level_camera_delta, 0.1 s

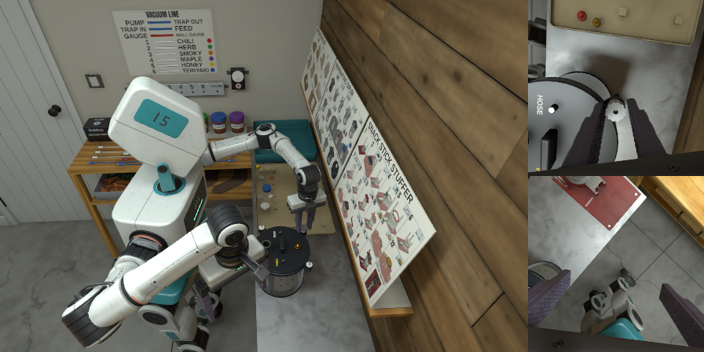R -67 702 378, 0 100 0, -81 0 -58, 128. L 142 941 788, 1 100 0, 95 -1 32, 33. Base. Camera 1997, 0 66 75, 100 1 0

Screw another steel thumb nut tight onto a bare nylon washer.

R500500500 L500500500500447500500 B500500500
